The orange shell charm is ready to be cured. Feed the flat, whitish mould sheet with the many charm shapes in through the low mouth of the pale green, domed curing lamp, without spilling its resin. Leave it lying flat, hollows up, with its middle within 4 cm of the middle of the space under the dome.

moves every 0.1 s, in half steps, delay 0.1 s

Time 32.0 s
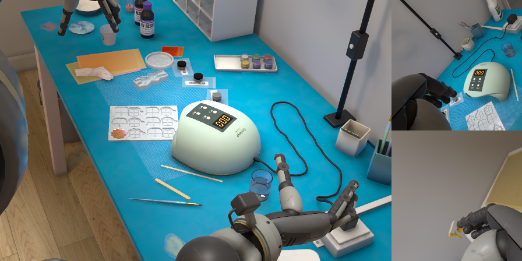C540 R545623377526487596594524477081t513490603i518589604m503590605r489590602l476588586e453646292 L456632478500600500404500473080t513510603i518411604m503411605r489410602l476412586e366617447

hold
Lm500501500
Li498500500m500516499r500509501l500502501
Li496500500m500537488r500536496l502520506
Li496500500m501547468r502554473l505545497
Li497500500m502536463r502545457l506552473
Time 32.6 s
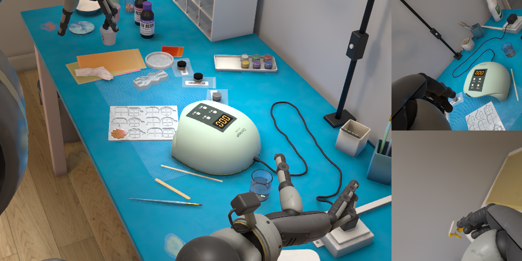C540 R545623377526487596595524477081t513490603i518589604m503590605r489590602l476588586e453646292 L456632478500600500404500473073t513510603i515411604m503437600r489433602l478424590e366617447

Lm501517472r502521461l504534460
Lm501504488
Lm500501494l500500487
Lm500500496r500500496l500499496
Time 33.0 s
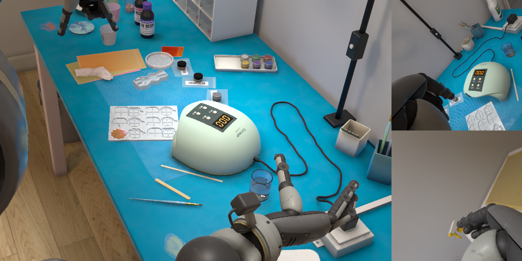C540 R545623377526487596595524477081t513490603i518589604m503590605r489590602l476588586e453646292 L456632478500600500404500473060t513511603i513411604m505463566r491467559l482468553e366617447

L501510503498496499500t500497501i500503501m500500497
L504526505497490496500t500493501i500507501
L511548510496480491500t500492501i500508501l500500499
L514566516494472490500t500486503i500513503m500500499r500499499l500500499
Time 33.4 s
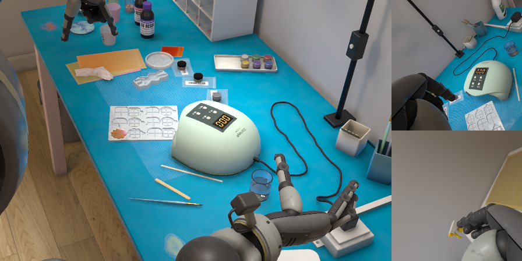C540 R545623377526488596594524477081t513490603i518589604m503590605r489590602l476588586e453646292 L457636478502600499405501467053t513506604i513416605m505463562r491467556l482467551e366619445

L516574517492470489500t500499500i500501500m500501500
L515574519493470487500t500499500i500501500m500501500
L515574519493468487500t500487500i500515500m500500499r500500499l501500499
L515574519493468487500t501468498i502531496m500500497r500500498l501500498
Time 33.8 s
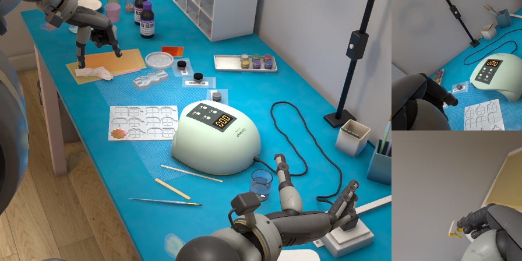C540 R545623377526488596594524477081t513490603i518589604m503590605r489590602l476588586e453646292 L460652482512599495416507447044t513500605i513424607m505464562r491466555l482467550e370628435

L516576517493468487500t502459493i503538490
L516576517493468487500t502467490i503529488m500500497r500500498l501500498e531530458
L516578517493468487500t499513500i498483501m500500502r500500502l500500502e519516476
L514580516493468487500t499524502i498473504m500500502r500500502l500500502e515512485
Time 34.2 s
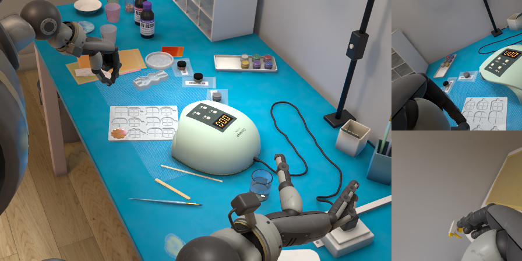C540 R545623377526488596594524477081t513490603i518589604m503590605r489590602l476588586e453646292 L464667486521597493430510429000t514466602i515458601m505464559r492466553l482467548e377636424

L511582513493468487500t499526503i498472504e515512488
L511582513493468487500t500519501i500482501m500500502r500500501e514510494
L508578511494472490500t500514500i500487500e518510496
L505570507494476490500e521512495
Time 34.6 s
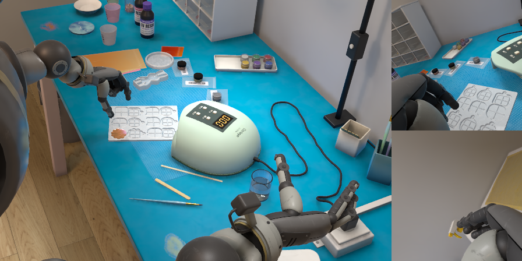C540 R545623377526488596594524477081t513490603i518589604m503590605r489590602l476588586e453646292 L467687489533594494452511413035t513494605i513427606m505464562r492466555l482467550e381638422

L504556505495480493500e515510497
L502540501497486496500e510506503
L501522503499492497500e505502503
L500510500e502500501
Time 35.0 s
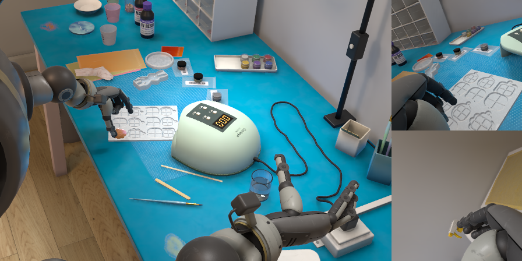C540 R545623377526488596594524477081t513490603i518589604m503590605r489590602l476588586e453646292 L468698490538592496464511407045t513501604i513421606m505464563r492466555l482467550e384640422

hold
hold
hold
L499502502
L500506500e499498506
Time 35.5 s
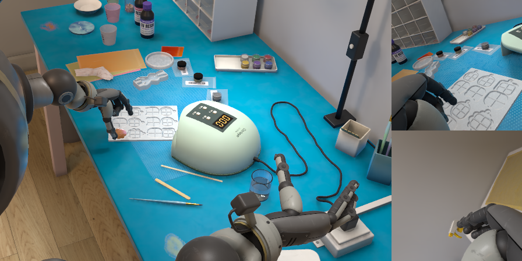C540 R545623377526488596595524477081t513490603i518589604m503590605r489590602l476588586e453646292 L468698490538592496465511407045t513501604i513421606m505464563r492466555l482467550e384640422

L502510501e497496510
L500510500e496496512
L500510500e498498508
L500510500e501502503
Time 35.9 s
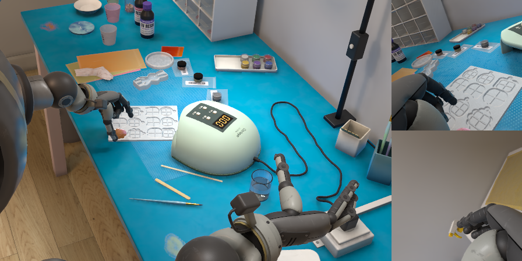C540 R545623377526488596594524477081t513490603i518589604m503590605r489590602l476588586e453646292 L468700490538592496465511407045t513501604i513421606m505464563r492466555l482467550e384640424

L500510500e504502500
L500510500e504502500
L500510500e504502500
L500512500e504502500
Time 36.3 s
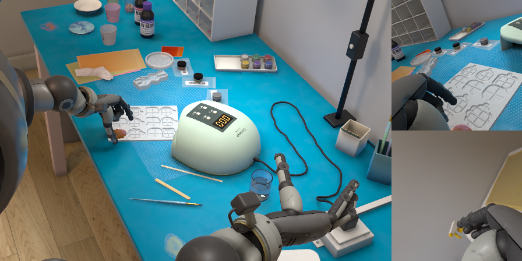C540 R545623377526487596595524477081t513490603i518589604m503590605r489590602l476588586e453646292 L468702490538592496465511407045t513501604i513421606m505464563r492466555l482467550e384640424

L500512500e504502500
L500512500e504502500
L500512500
L500500500
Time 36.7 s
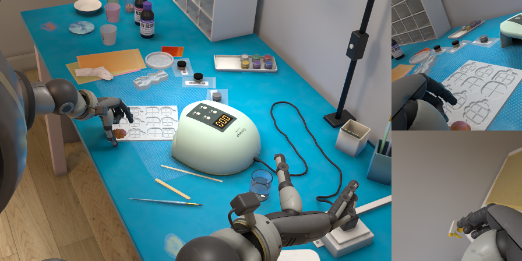C540 R545623377526487596595524477081t513490603i518589604m503590605r489590602l476588586e453646292 L468704490539592496465511407046t513501604i513421606m505464563r492466555l482467550e385640424

hold
L501500498
hold
hold
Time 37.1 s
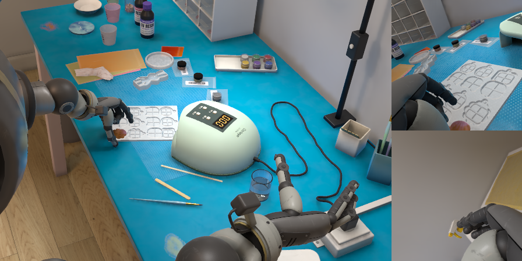C540 R545623377526488596594524477081t513490603i518589604m503590605r489590602l476588586e453646292 L468704490538592496465511407045t513501604i513421606m505464563r492466555l482467550e385640424

hold
L500500509
L498498517
L492498525
L484500530
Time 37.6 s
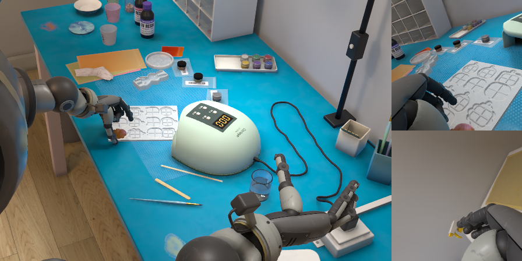C540 R545623377526487596595524477081t513490603i518589604m503590605r489590602l476588586e453646292 L468704492538592496465511407045t513501604i513421606m505464563r492466555l482467550e385640426

L479500532
L478500534
L480500535
L481500537t498499500
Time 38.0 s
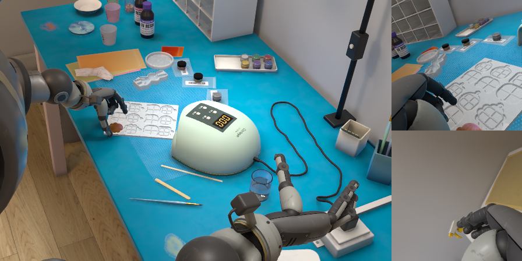C540 R545623377526487596595524477081t513490603i518589604m503590605r489590602l476588586e453646292 L464704499538592496465511407046t514501604i513421606m505464563r492466555l482467550e383637432

L482500538
L485500537
L489500530
L490500524t498498500
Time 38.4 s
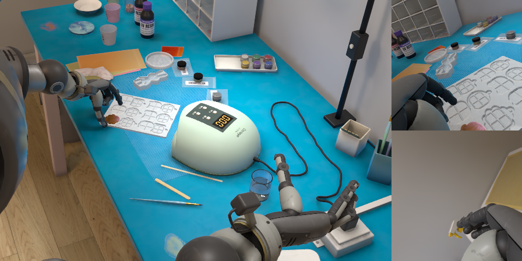C540 R545623377526488596595524477081t513490603i518589604m503590605r489590602l476588586e453646292 L460704507538592496465511407046t513501604i513421606m505464563r492466555l482467550e381634440

L483500516
L473498509
L468498513498500499500
L471498521497500501500
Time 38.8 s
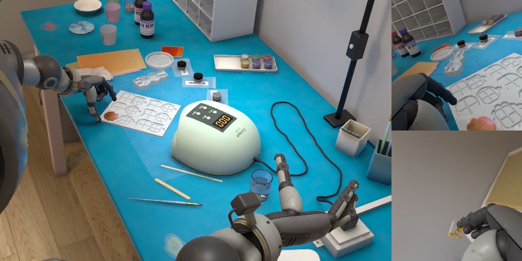C540 R545623377526487596595524477081t513490603i518589604m503590605r489590602l476588586e453646292 L455704510538592496465511407045t512500604i513421606m505464563r492466555l482467550e379631443

L484502530492500503500t501500500
L498506535487500504500t501501500
L508506533488500505500
L511504526491500504500
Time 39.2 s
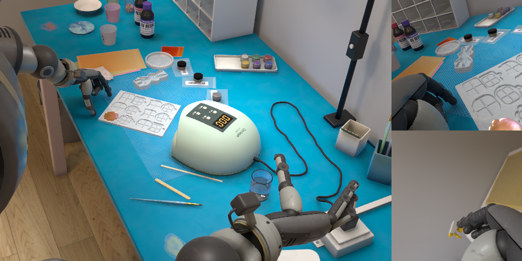C540 R545623377526487596595524477081t513490603i518589604m503590605r489590602l476588586e453646292 L453704516537592491465505406045t512500604i513421606m505464563r492466555l482467550e378624453

L509502514
L503500506
hold
hold
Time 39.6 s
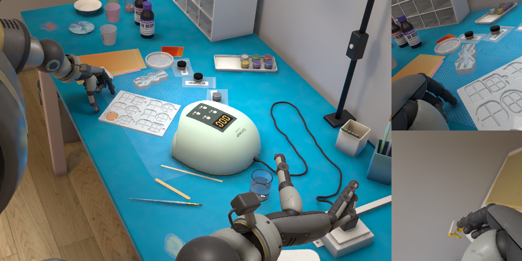C540 R545623377526488596595524477081t513490603i518589604m503590605r489590602l476588586e453646292 L454705520535593487465500406045t512501604i513421606m505464563r492466555l482467550e381622460

L505502498500498500500
L513504498500496500500
L520502497500500500500
L528500499500506500500
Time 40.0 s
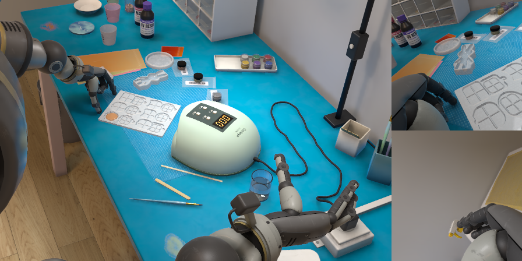C540 R545623377526487596594524477081t513490603i518589604m503590605r489590602l476588586e453646292 L456705519536593488466500406045t512501604i513421605m505464563r492466555l482467550e382624458

L534502500500512500500
L539502498500516500500
L541500494500516500500t501500500
L545500492500516500500i501500500
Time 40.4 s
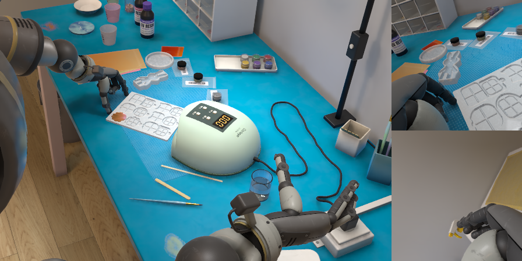C540 R545623377526487596595524477081t513490603i518589604m503590605r489590602l476588586e453646292 L463705519534593485458500409046t512501604i512421605m505464563r492466555l482467550e386622463

L546502490498516499500
L547502488497514496500
L548502486498512495500t507495502
L551504484498508495500t512492503
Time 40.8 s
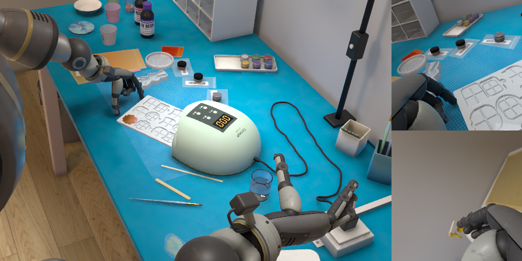C540 R545623377526487596595524477081t513490603i518589604m503590605r489590602l476588586e453646292 L472705517533592480448500415049t507504603i513420605m505464563r492466555l482467550e392619471

L546502481497506494500
L545502478497504494500t507494501
L543502477498502495500
L541502474497500496500t506496500
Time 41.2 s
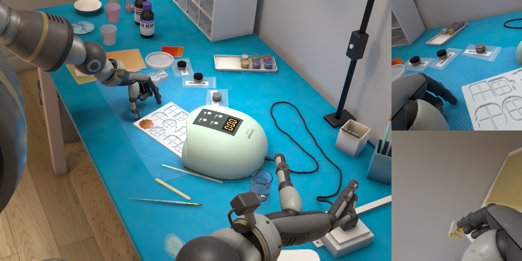C540 R545623377526488596594524477081t513490603i518589604m503590605r489590602l476588586e453646292 L482705513535590476444500417046t512501605i513421605m505464563r492466555l482467550e398619473

L540502476497500496500
L541502474498498495500t505498500
L538502475498498495500
L535502476497498496500
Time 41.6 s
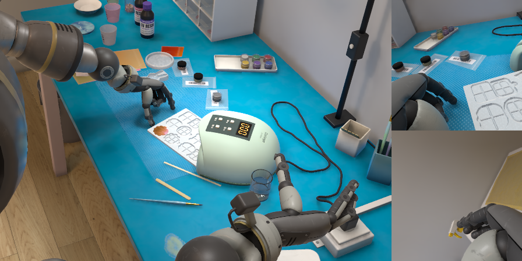C540 R545623377526488596595524477081t513490603i518589604m503590605r489590602l476588586e453646292 L491705507538589474443500418045t512500604i513421605m505464563r492466555l482467550e402625469

L532502478497500496500t505499501
L526502480497500496500
L521502486
L514502490
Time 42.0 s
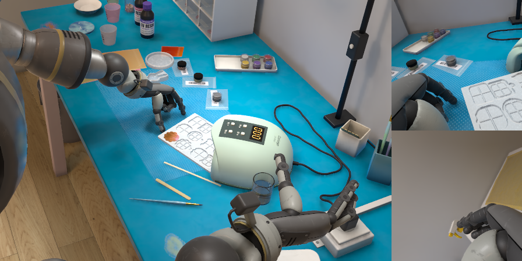C540 R545623377526487596595524477081t513490603i518589604m503590605r489590602l476588586e453646292 L497705503539588473443500418046t513501605i513421605m505464563r492466555l482467550e405628466

hold
Lt505497500
hold
Lt504497500
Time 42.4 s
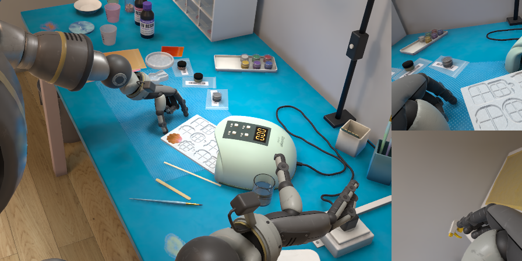C540 R545623377526487596595524477081t513490603i518589604m503590605r489590602l476588586e453646292 L498705502539588473443500418046t513501605i513421605m505464563r492466555l482467550e405630465

hold
hold
Lt503497500
hold
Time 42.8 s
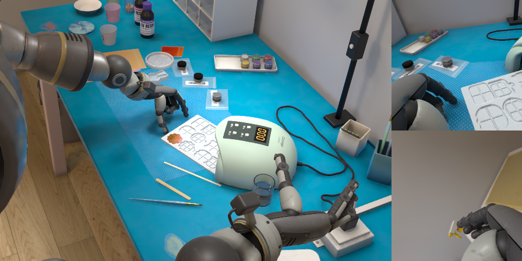C540 R545623377526487596595524477081t513490603i518589604m503590605r489590602l476588586e453646292 L498705502539588473443500418046t514501604i513421605m505464563r492466555l482467550e406630465

L499500502t502499500i499499500
L491494509502498501500t502503501i500495500
L478484516503498504500t502508499i500492499
L462466525503500506500t498510499i500492499
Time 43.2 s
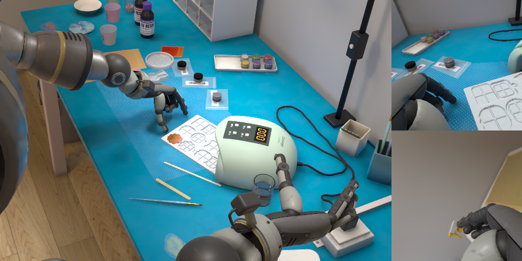C540 R545623377526488596594524477081t513490603i518589604m503590605r489590602l476588586e453646292 L497704504539588474444500417049t516502605i513417605m505464563r492466555l482467550e405630465

L451448533507500508500
L451436533506500510500t497504499
L458432528504500509500e454448528
L471438521503500506500e464452526
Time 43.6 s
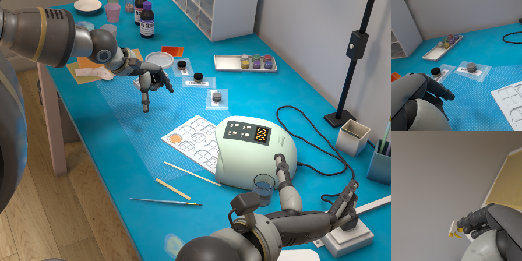C540 R545623377526487596595524477081t513490603i518589604m503590605r489590602l476588586e453646292 L487692510534591477444500417059t513510603i513413604m505464563r492466555l482467550e395623468

L479452514503500504500
L489472508
hold
L500500500500500500500
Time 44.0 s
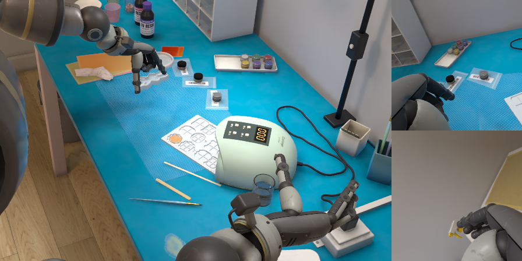C540 R545623377526488596595524477081t513490603i518589604m503590605r489590602l476588586e453646292 L483684513531593479444500417059t513511603i513413604m505464563r492466555l482467550e389615472

hold
hold
hold
hold
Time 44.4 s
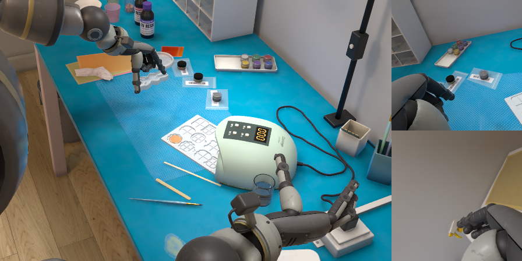C540 R545623377526488596595524477081t513490603i518589604m503590605r489590602l476588586e453646292 L483684513531593479444500417060t513511603i513413604m505464563r492466555l482467550e389615472

hold
hold
hold
hold
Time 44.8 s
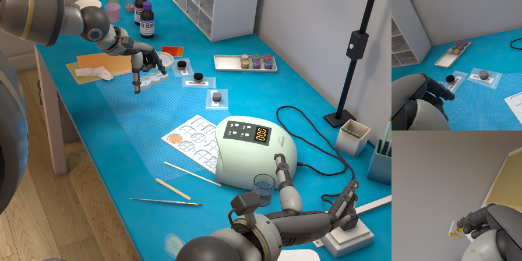C540 R545623377526487596595524477081t513490603i518589604m503590605r489590602l476588586e453646292 L483684513531593479444500417060t513511603i513413604m505464563r492466555l482467550e389615472

hold
hold
hold
hold
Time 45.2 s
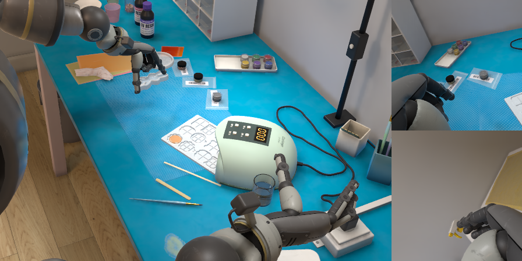C540 R545623377526487596595524477081t513490603i518589604m503590605r489590602l476588586e453646292 L483684513531593479444500417060t513511603i513413604m505464563r492466555l482467550e389615472

hold
hold
hold
hold
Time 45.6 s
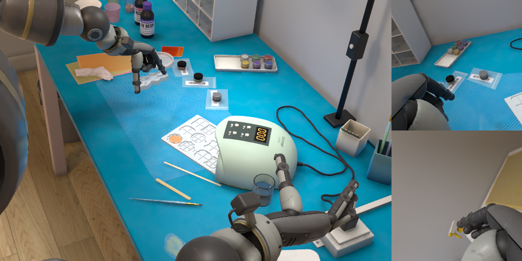C540 R545623377526487596595524477081t513490603i518589604m503590605r489590602l476588586e453646292 L483684513531593479444500417060t513511603i513412604m505464563r492466555l482467550e389615472

hold
hold
hold
hold
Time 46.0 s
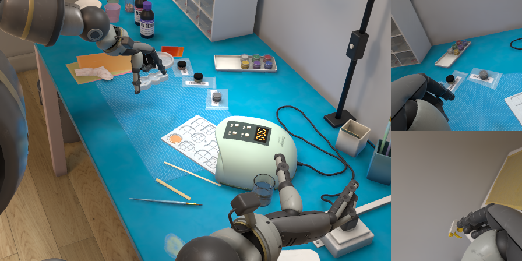C540 R545623377526488596595524477081t513490603i518589604m503590605r489590602l476588586e453646292 L483684513531593479444500417060t513511603i513412604m505464563r492466555l482467550e389615472

hold
hold
hold
hold
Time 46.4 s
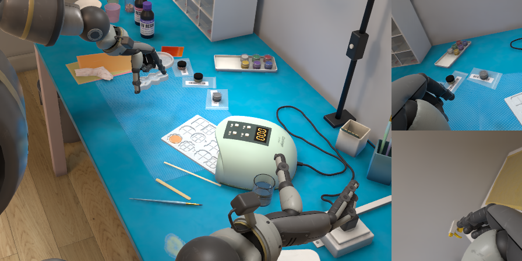C540 R545623377526488596595524477081t513490603i518589604m503590605r489590602l476588586e453646292 L483684513531593479444500417060t513511603i513412604m505464563r492466555l482467550e389615472

hold
hold
hold
hold
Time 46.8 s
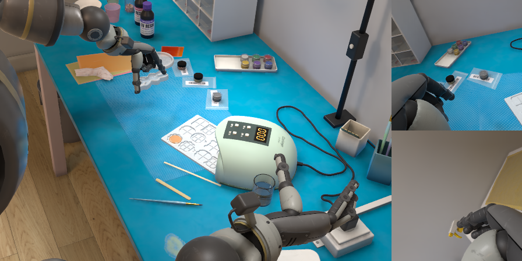C540 R545623377526488596595524477081t513490603i518589604m503590605r489590602l476588586e453646292 L483684513531593479444500417060t513511603i513412604m505464563r492466555l482467550e389615472

hold
hold
hold
hold
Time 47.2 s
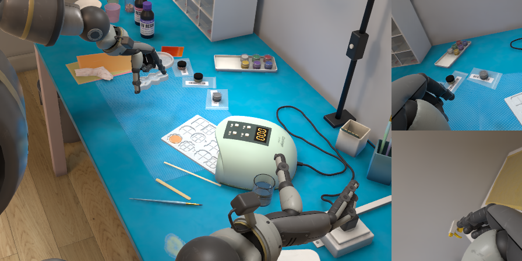C540 R545623377526488596595524477081t513490603i518589604m503590605r489590602l476588586e453646292 L483684513531593479444500417060t513511603i513412604m505464563r492466555l482467550e389615472

hold
hold
hold
hold
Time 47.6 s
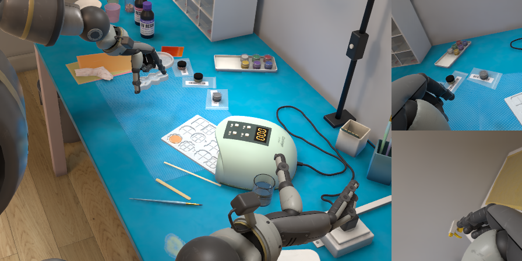C540 R545623377526487596595524477081t513490603i518589604m503590605r489590602l476588586e453646292 L483684513531593479444500417060t513511603i513412604m505464563r492466555l482467550e389615472

hold
hold
hold
hold
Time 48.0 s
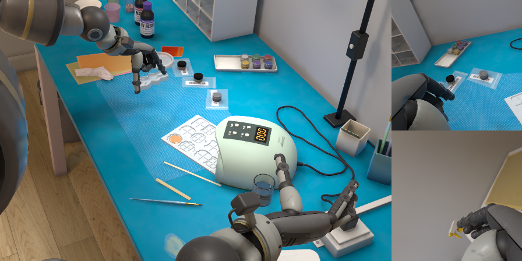C540 R545623377526488596595524477081t513490603i518589604m503590605r489590602l476588586e453646292 L483684513531593479444500417060t513511603i513412604m505464563r492466555l482467550e389615472

hold
hold
hold
hold
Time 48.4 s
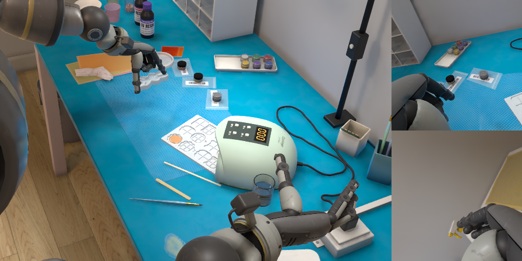C540 R545623377526488596595524477081t513490603i518589604m503590605r489590602l476588586e453646292 L483684513531593479444500417060t513511603i513412604m505464563r492466555l482467550e389615472

hold
hold
hold
hold
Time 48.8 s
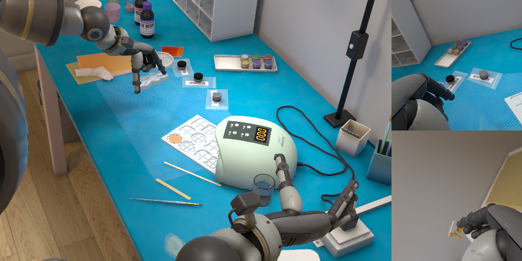C540 R545623377526488596595524477081t513490603i518589604m503590605r489590602l476588586e453646292 L483684513531593479444500417060t513511603i513412604m505464563r492466555l482467550e389615472

hold
hold
hold
hold
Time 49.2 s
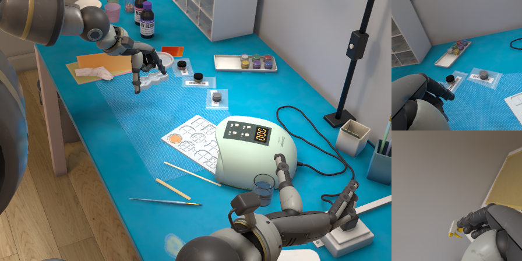C540 R545623377526488596595524477081t513490603i518589604m503590605r489590602l476588586e453646292 L483684513531593479444500417060t513511603i513412604m505464563r492466555l482467550e389615472

hold
L503500495494494499500t500493502i500503501
L505500487485488499500t500489501i500506501
L509500478475482496500t500487501i500509501
